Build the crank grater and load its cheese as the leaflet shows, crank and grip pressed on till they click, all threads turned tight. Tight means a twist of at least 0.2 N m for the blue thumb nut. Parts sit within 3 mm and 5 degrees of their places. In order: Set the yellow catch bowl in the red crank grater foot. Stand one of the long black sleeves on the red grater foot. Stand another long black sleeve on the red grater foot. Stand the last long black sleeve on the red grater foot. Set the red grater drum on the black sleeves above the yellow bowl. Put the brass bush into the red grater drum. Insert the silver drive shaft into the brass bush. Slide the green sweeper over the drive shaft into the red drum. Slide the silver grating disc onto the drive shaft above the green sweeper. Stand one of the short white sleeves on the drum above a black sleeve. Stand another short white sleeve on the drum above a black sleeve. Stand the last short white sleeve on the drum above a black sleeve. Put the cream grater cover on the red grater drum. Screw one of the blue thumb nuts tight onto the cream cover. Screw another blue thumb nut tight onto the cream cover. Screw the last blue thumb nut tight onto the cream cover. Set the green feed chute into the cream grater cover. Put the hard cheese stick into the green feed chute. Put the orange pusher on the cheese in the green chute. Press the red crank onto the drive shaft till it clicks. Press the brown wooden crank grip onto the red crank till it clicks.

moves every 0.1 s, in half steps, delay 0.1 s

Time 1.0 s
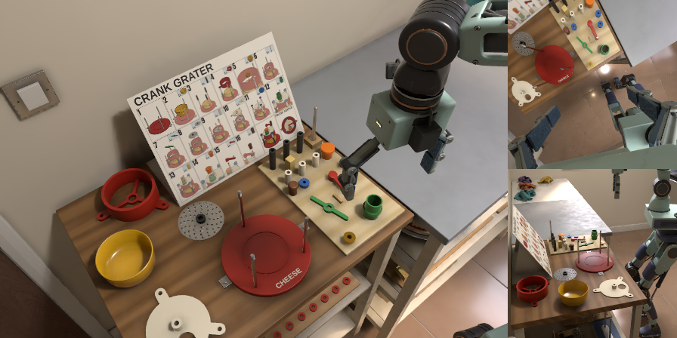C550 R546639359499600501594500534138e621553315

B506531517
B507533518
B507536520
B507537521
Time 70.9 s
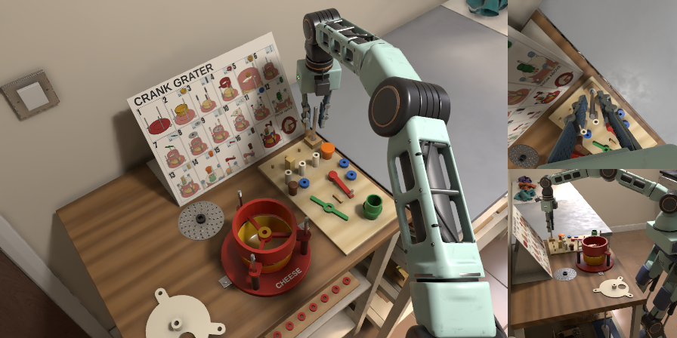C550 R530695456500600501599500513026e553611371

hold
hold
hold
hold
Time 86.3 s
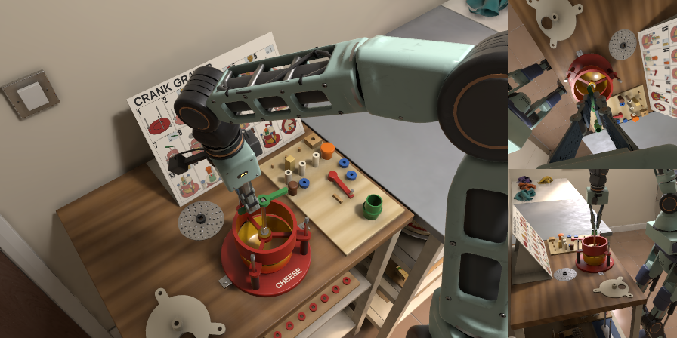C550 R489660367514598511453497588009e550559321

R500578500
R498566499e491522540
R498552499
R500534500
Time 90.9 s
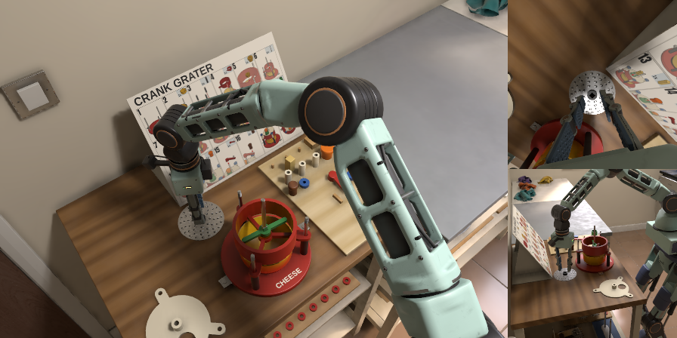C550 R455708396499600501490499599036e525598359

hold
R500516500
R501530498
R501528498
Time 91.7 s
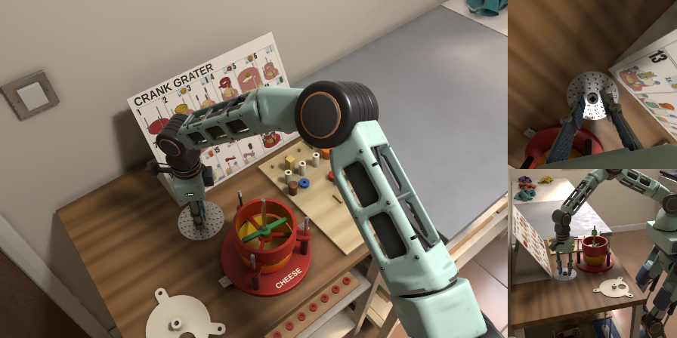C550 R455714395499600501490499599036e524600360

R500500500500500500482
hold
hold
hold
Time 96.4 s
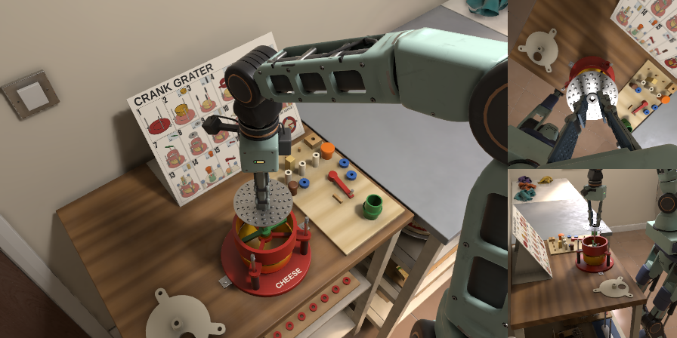C550 R496662371500600501502499600023e555557316

R500578500
R501568498
R500552500
R500534500
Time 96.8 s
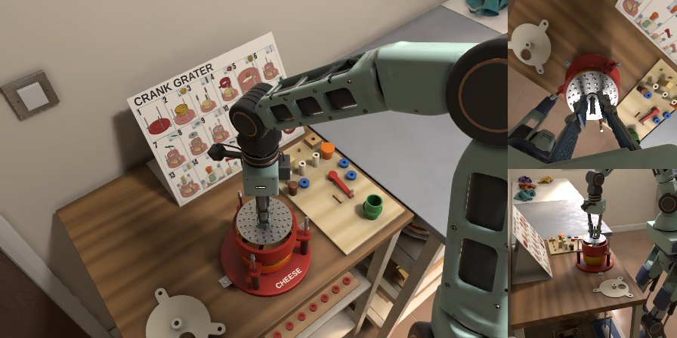C550 R495679371500600501502499600023e554561325

R500520500
hold
hold
hold
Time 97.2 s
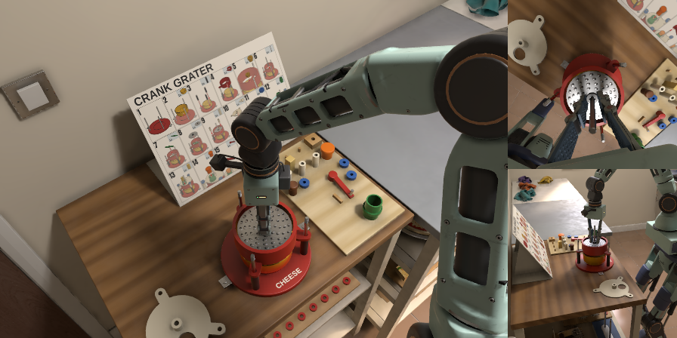C550 R495684371500600501502499600023e554562328

R500500500
hold
R501504498500490500500
R501506498500478500500
R500506500500476500500
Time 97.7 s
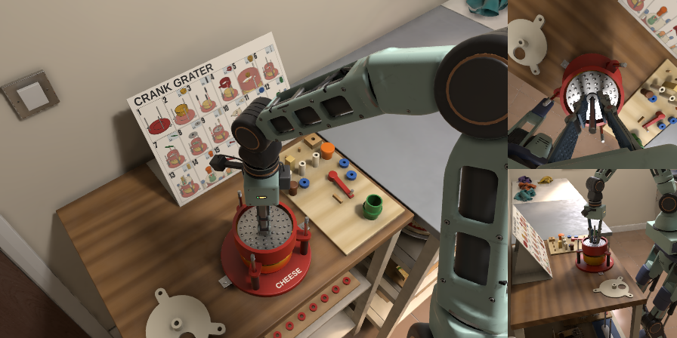C550 R495684371500600501501499600023e554563329

R500504500499480502500
R500502500499486502500
R500502500500492500500
R500502500
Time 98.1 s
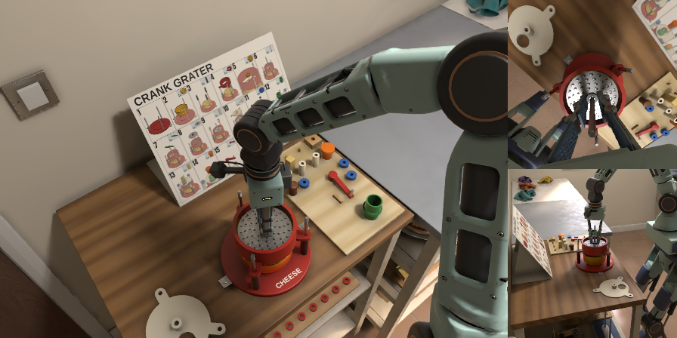C550 R496685371499600501485499599023e555563330

R500504500500498500500
hold
hold
R500500500500500500510
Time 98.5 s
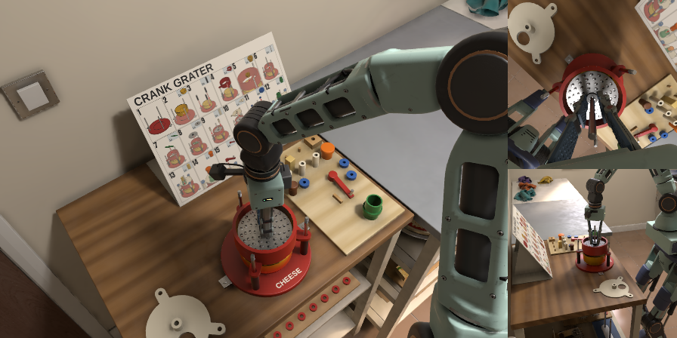C550 R496686371499600501482499598023e555564331

hold
hold
hold
hold
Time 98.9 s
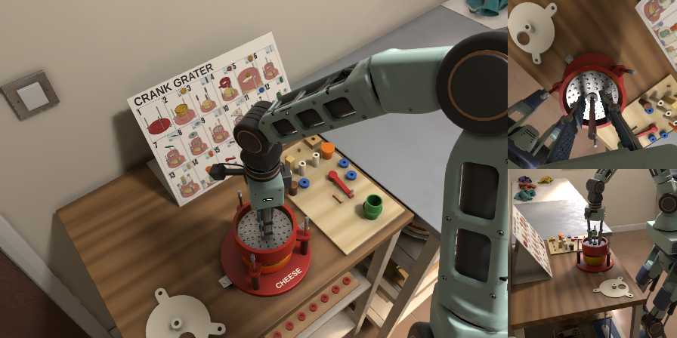C550 R496686371499600501482499598033e555564331

hold
R500466500
R500432500
R500410500
R500404500e510478448
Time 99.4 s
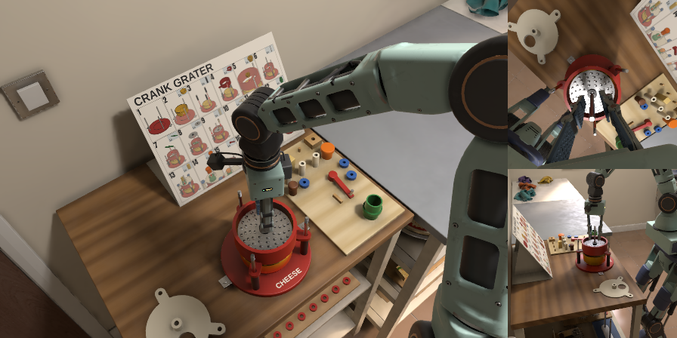C550 R496679371499600501482499598033e556561326

R499398502e507480449
R504404506498502499496e503486458
R513438530498510499500
R524480556498516499500
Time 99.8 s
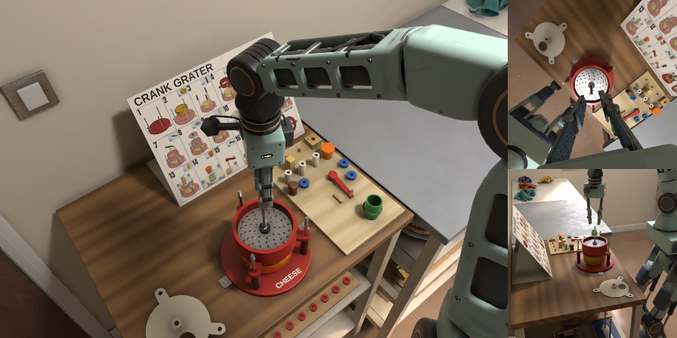C550 R496656372499600501484498599029e557557315

R532524573498520499500
R531552574500522500500
R532564573500522500500
R532564573501522498500
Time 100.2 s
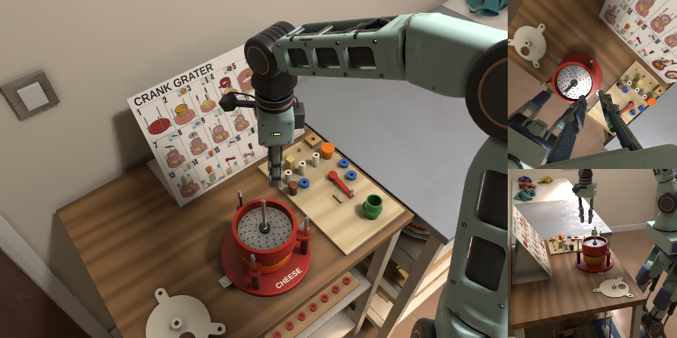C550 R503662387499600500499500600029e559561324

R532564573503522499500
R529562574502520501500
R532562573502520501500
R532562573503520499500
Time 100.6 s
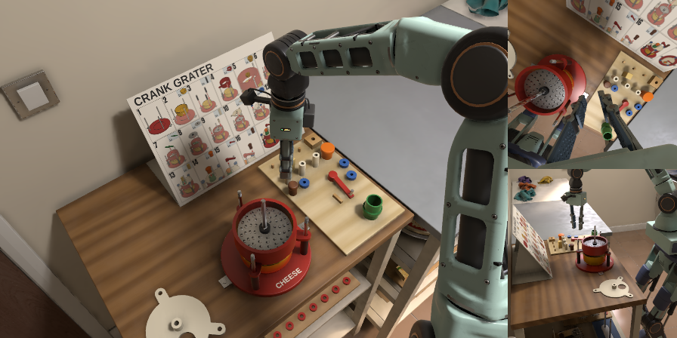C550 R509676403499600500515500599029e560569339

R530562572503522499500
R530562572502522501500e507552555
R529558569502520501500e506552551
R528552562503518499500e502548545
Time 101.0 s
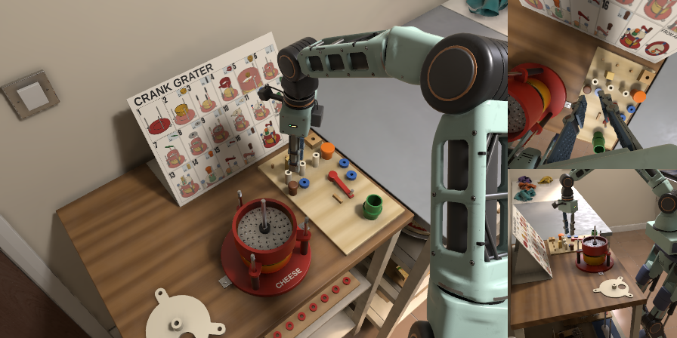C550 R516689419499600500531500595029e561580352

R519540547503514499500e499538532
R513526530502508501500e499524517
R508514517502504501500
R504506511
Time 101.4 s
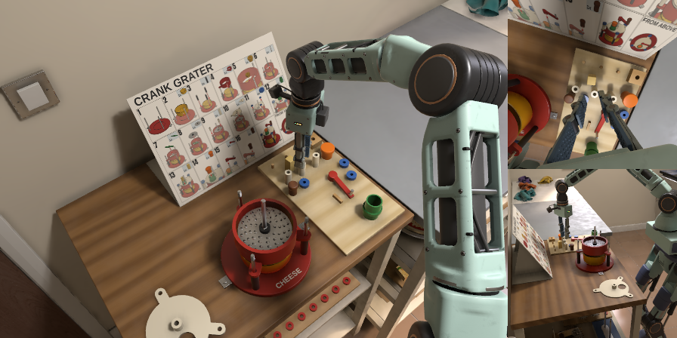C550 R520697428500600500539500592029e561589359

R500502504500502500500
hold
hold
R500522500
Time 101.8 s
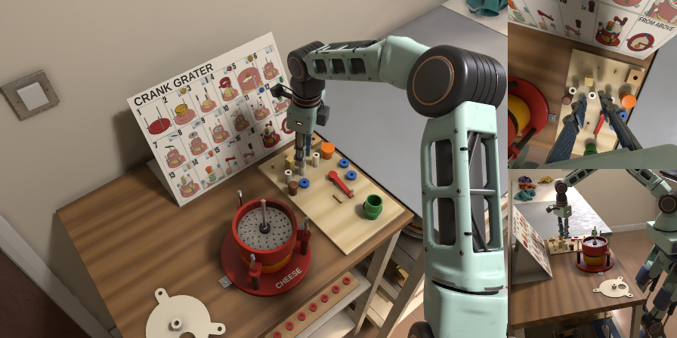C550 R520698429499600500540500592029e561590360

R500542500
R501542498
R500528500
R501518498
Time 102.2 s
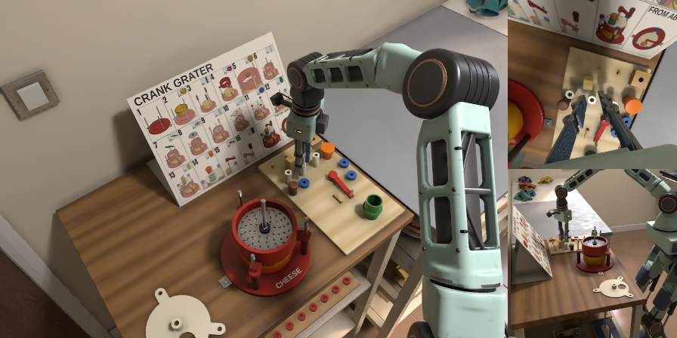C550 R521705429500600500540500592029e560592362

R500512500
R500506500
hold
hold
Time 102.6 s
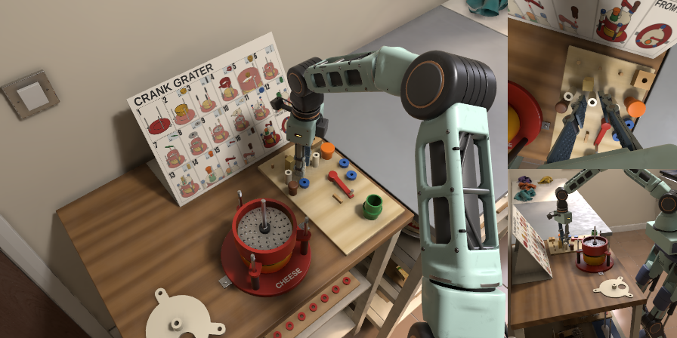C550 R520707429499600501540500592029e560594363

R500498500500500500483
hold
R500500500
hold
hold
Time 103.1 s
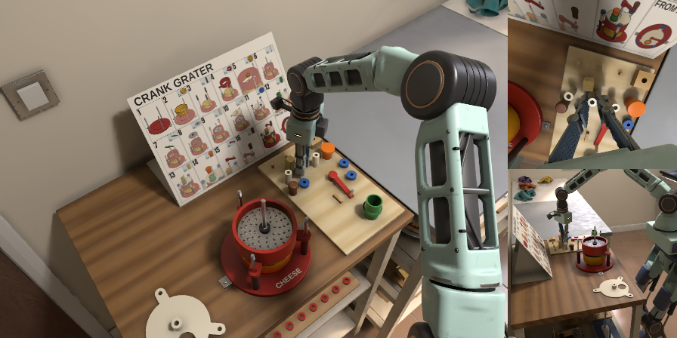C550 R520707429499600501540500592017e560594363

hold
R500468500500500500495
R499434497
R488412488502502501500
R476416474500506500500
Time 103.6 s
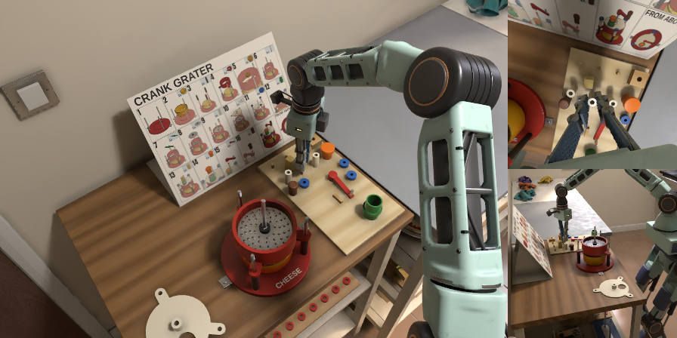C550 R520700429499600501540499592017e561590360

R459428458498516499500
R445442446498524499500e479458463
R442456438498526499500
R439462434498524499500
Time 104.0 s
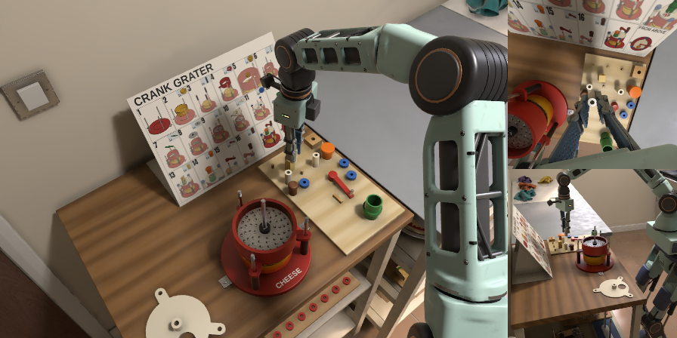C550 R514686422499600501548499588017e557580352

R437462434500524500500
R437462435500524500500
R437462434497526501500
R439462434497526501500
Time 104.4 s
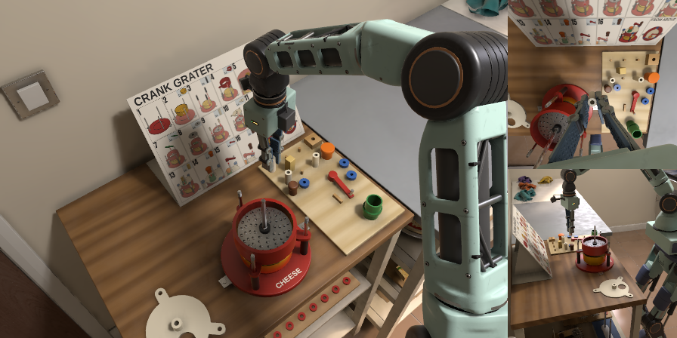C550 R499676406500600502565499576017e551572342

R441466440499524502500
R447472446500522500500
R463482460498516499500
R476492474497508501500
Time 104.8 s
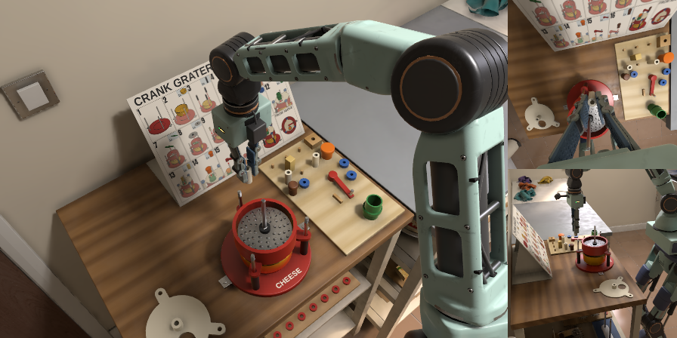C550 R487669394499600501577500564017e545567334

R488500488
R493504495
R496504498500500500500
Re504502506
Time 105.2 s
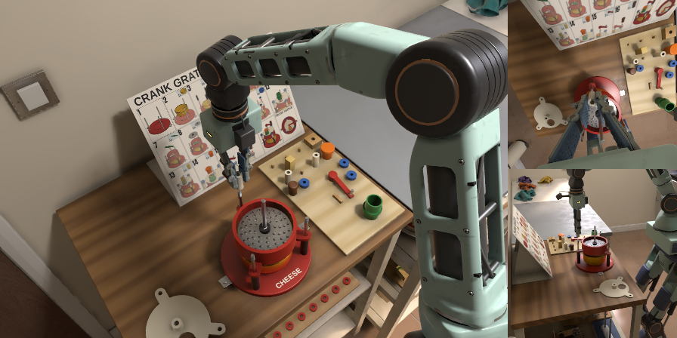C550 R483668389499600500580500560017e544566333

hold
R502500501
hold
hold
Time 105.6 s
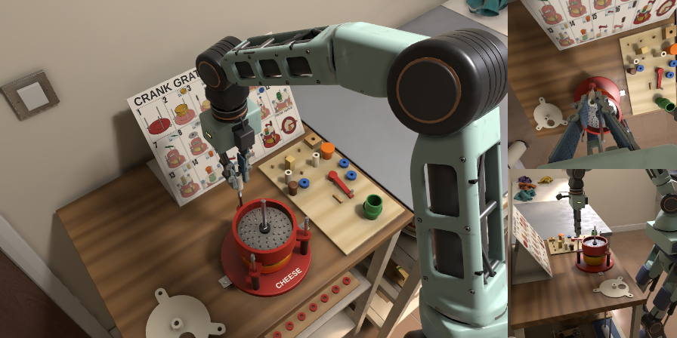C550 R482668389499600500580500560017e544566334

R500510500
R500518500
R500518500
R500512500
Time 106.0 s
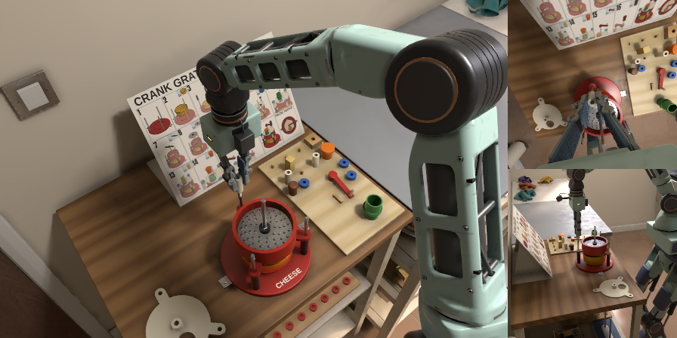C550 R482670389499600500580500560017e544567334

R500508500
R500508500
hold
hold
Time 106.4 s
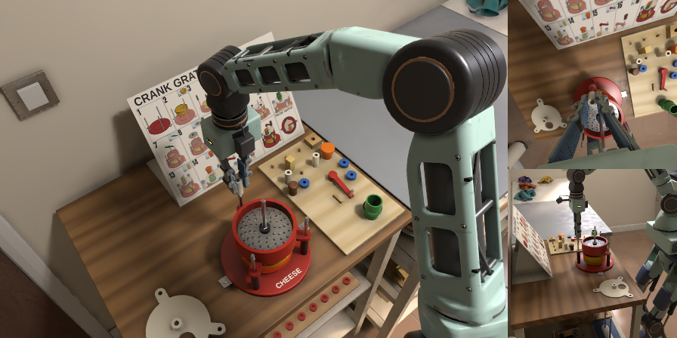C550 R482672389499600500580500560017e544567335

hold
R500522500
R500546500
R500558500
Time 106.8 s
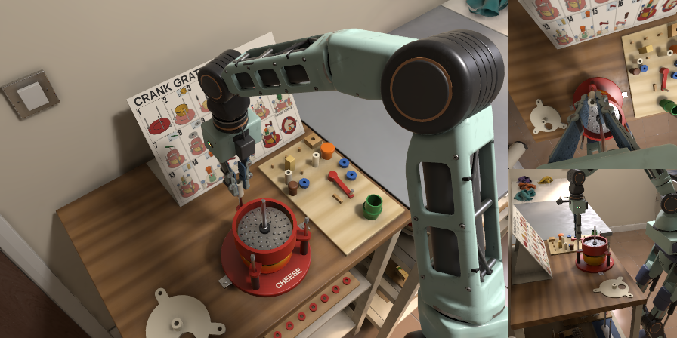C550 R482675388499600500580500559017e543568336

R501552498
R501540498
R500528500
R500516500
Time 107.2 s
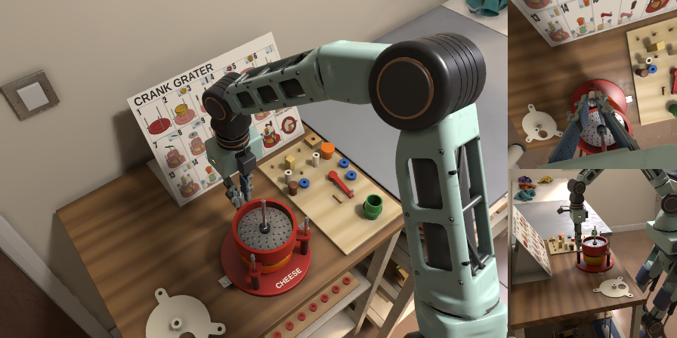C550 R482686388499600500580500560016e542571340

R500510500
R500504500
hold
hold
R500500500500500500511
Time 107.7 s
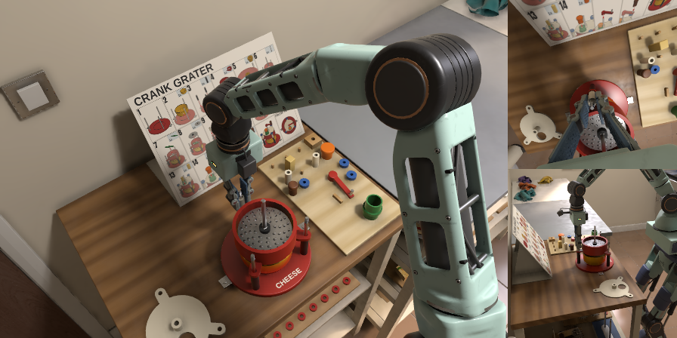C550 R482688388499600500580500560016e541572341

hold
hold
hold
hold
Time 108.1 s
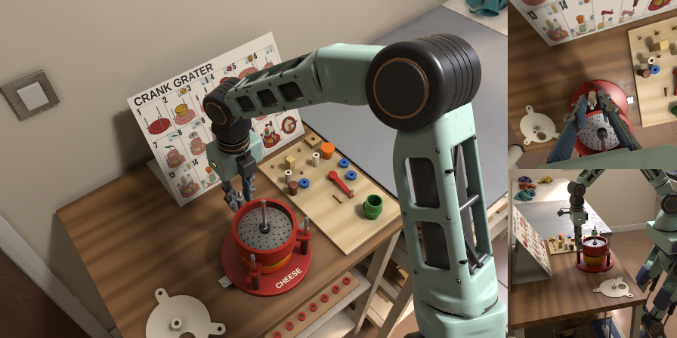C550 R482688388499600500580500560027e541572341

hold
R500466500
R501430503
R510412511500504500500
R522426525500506500500
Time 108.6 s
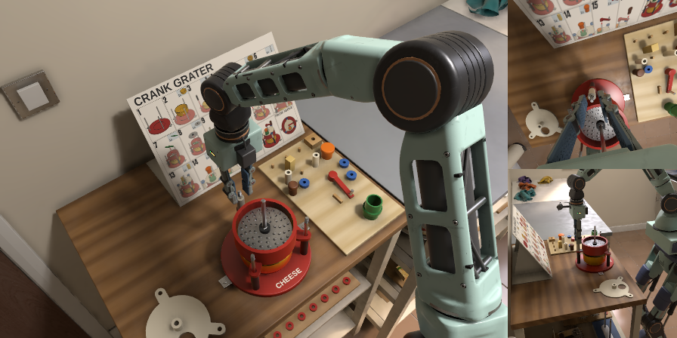C550 R483678389499600501581500559027e542569338

R540476548500514500500e522504510
R555524563500520500500
R559552569498522499500
R559558569500522500500
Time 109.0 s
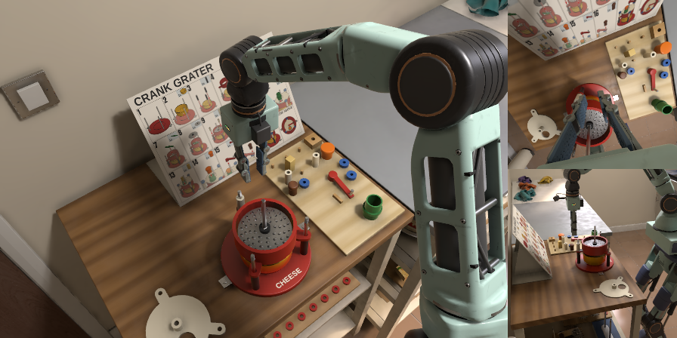C550 R490673398499600501586500552027e546569338

R556558566502520501500
R559558565503520499500
R554556563501520498500
R546554555501520498500
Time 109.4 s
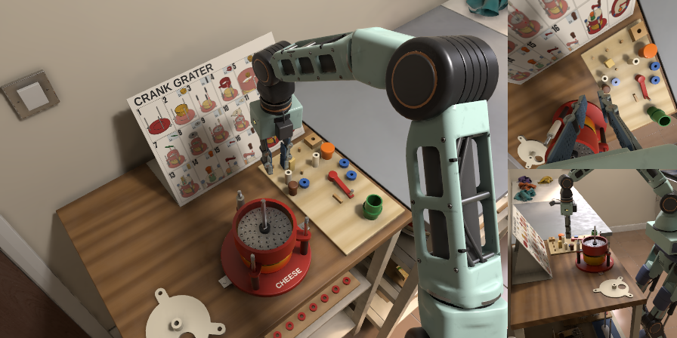C550 R505688414500600501593500536027e549577348

R533546539
R519534521502504501500
R508520508
R504514502
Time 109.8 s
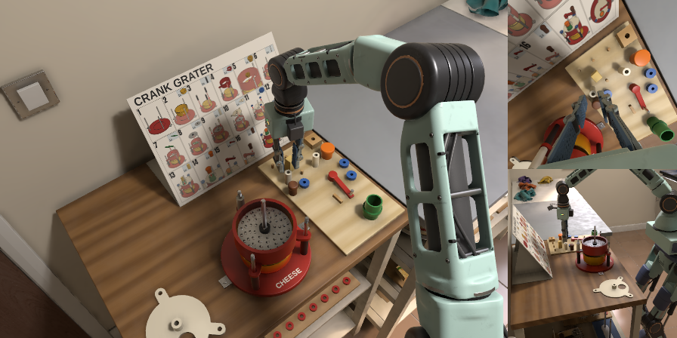C550 R511697422499600501596500528027e550583355

hold
hold
hold
R500520500
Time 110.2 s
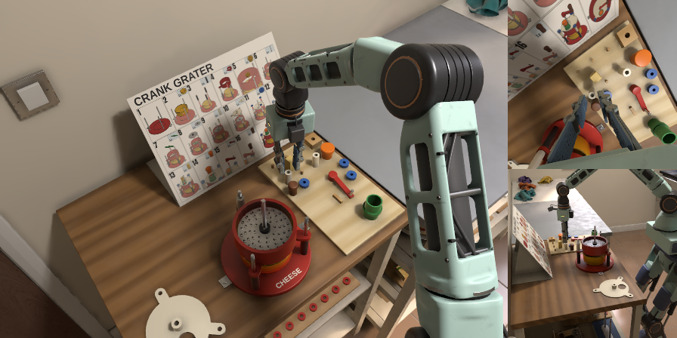C550 R511698422500600501596500529027e550584355

R500542500
R500542500
R499528502
R500518500e503510508
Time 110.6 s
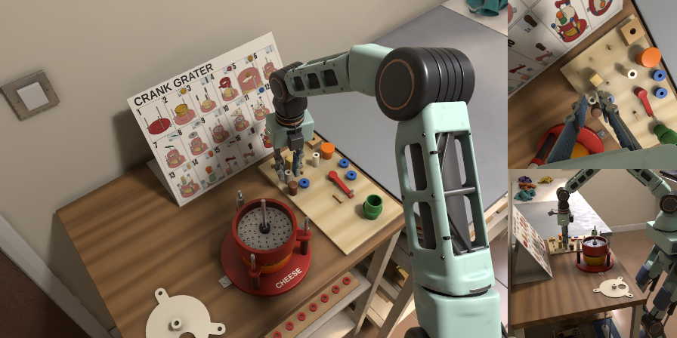C550 R511704422500600501596500529027e549587357

R500510500e504506506
R500504500e503502503
hold
hold
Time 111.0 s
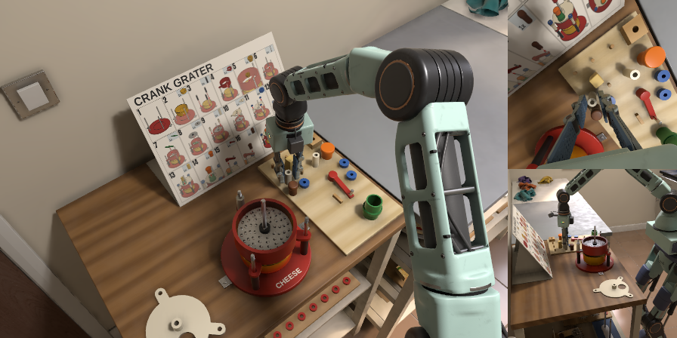C550 R511707422500600501596500529027e550588359

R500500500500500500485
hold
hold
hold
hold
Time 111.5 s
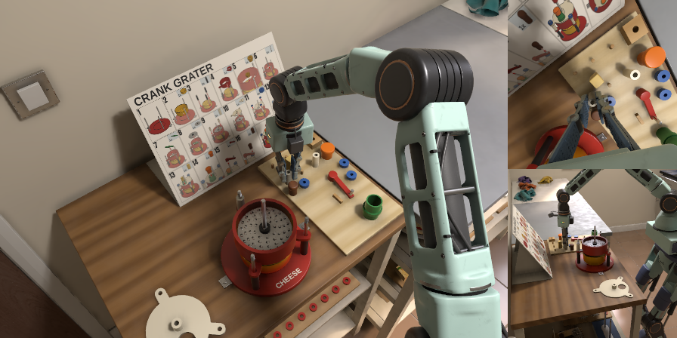C550 R511707422500600501596500529016e550588359

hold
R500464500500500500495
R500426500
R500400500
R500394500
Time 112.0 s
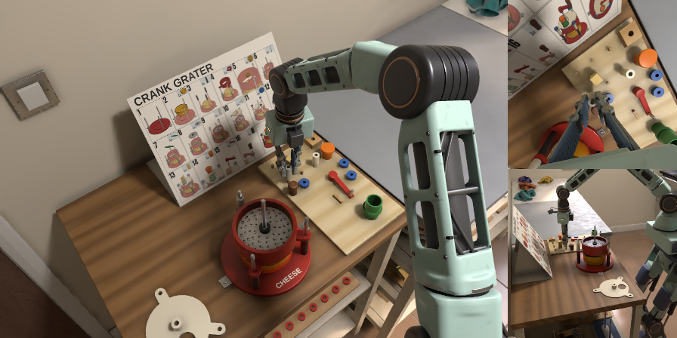C550 R511699422500600501596500529017e550585356

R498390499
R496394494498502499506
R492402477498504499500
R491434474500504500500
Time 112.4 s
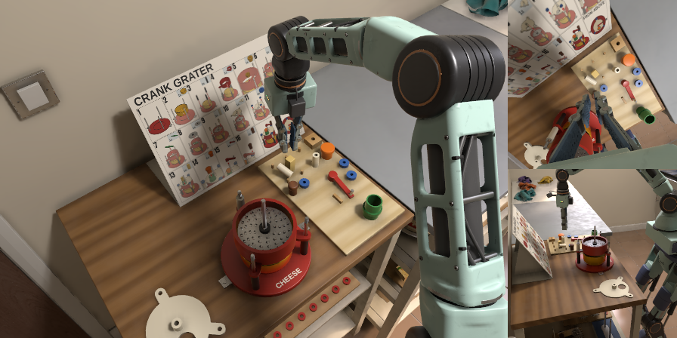C550 R511676421500600501596500528013e551576348

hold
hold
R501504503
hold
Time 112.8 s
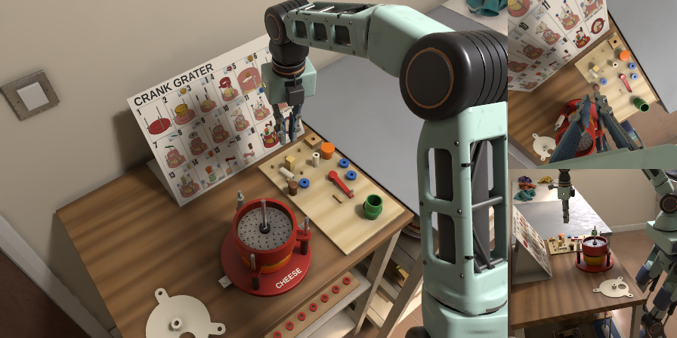C550 R510668418500600502596500526013e551572343

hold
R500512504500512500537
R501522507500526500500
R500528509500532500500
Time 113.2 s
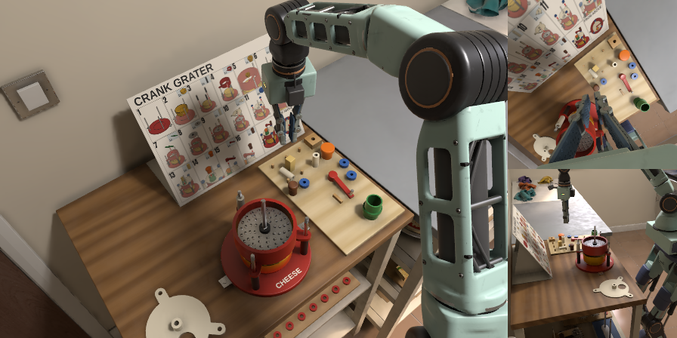C550 R510669418500600501597500523015e551573344

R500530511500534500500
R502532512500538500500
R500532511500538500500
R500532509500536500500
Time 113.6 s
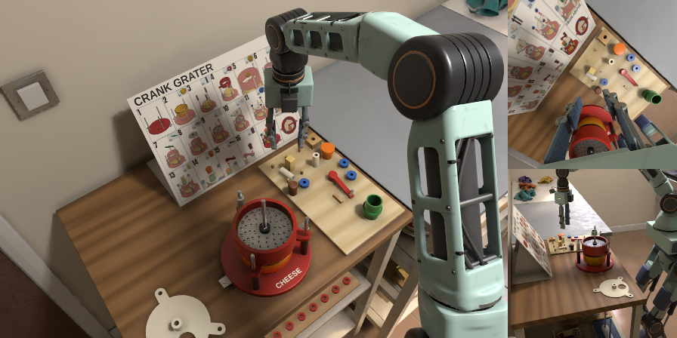C550 R510675420500600501600500497050e548575346

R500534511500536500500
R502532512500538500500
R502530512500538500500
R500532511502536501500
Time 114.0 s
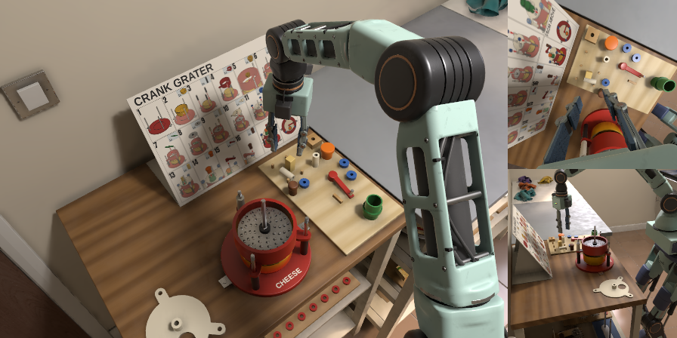C550 R510682423500600501595500469050e546578349

R500532509502536501500
R500532509500536500500
R500530509500536500500
R500532509500534500500
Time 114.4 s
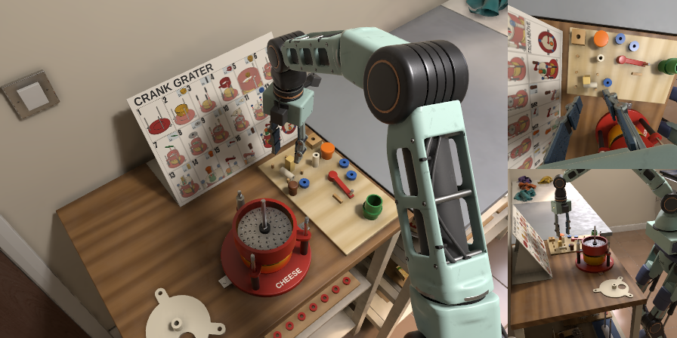C550 R510689425500600501583501445050e543581352

R501532507500528500500
R500534504500516500500
R501536503
R501526503e504512511
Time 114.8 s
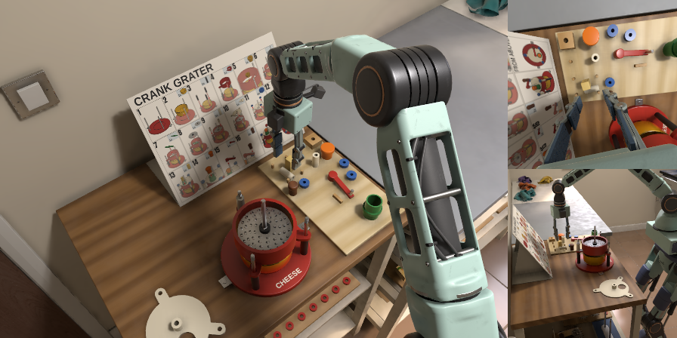C550 R510695426500600500571500429050e541585355

R500516500
R500508500
hold
hold
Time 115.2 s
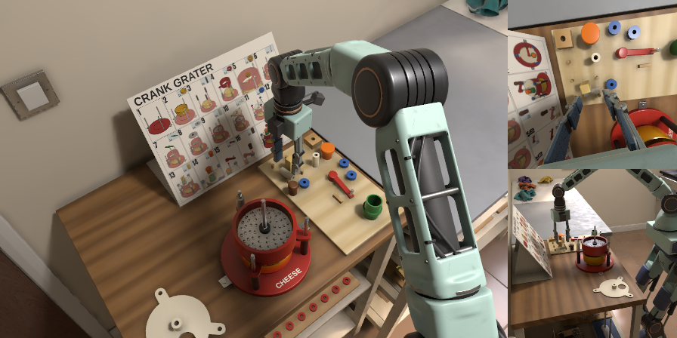C550 R510701427500600500570500429050e541587356

hold
hold
hold
R502500501
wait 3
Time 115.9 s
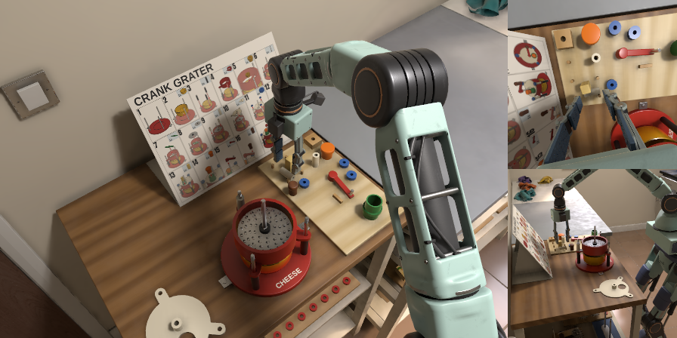C550 R510701427500600501570501429050e541587356

R500520500500502500500
R499540502
R499542502500502500500
R500528500
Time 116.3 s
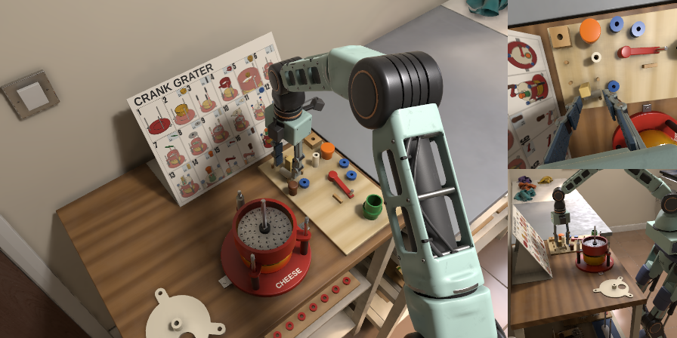C550 R510705427500600500570500428050e540589358

R501516498
R500510500
R499506502
hold
